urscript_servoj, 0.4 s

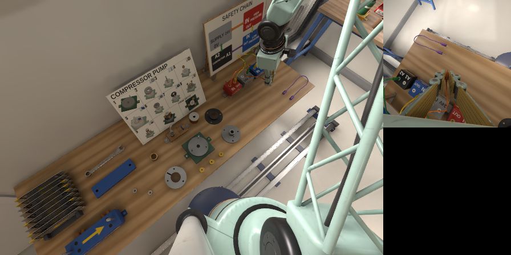R joints -18 46 119 -62 23 -6, 723 108 127, 18 -30 -94, -98 7 -21, 12. Torso joints 294. Base. Camera 34 234 840, 37 17 -92, 41 -91 0
servoj([-0.3196, 0.7963, 2.0726, -1.0903, 0.3928, -0.1073])
rq_move(237)
set_torso([0.294])
set_base([0.000, 0.000, 0.0000])

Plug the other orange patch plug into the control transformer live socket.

servoj([-0.2277, 0.7329, 2.1469, -1.2445, 0.0473, 0.0072])
rq_move(255)
set_base([0.000, 0.000, 0.0003])
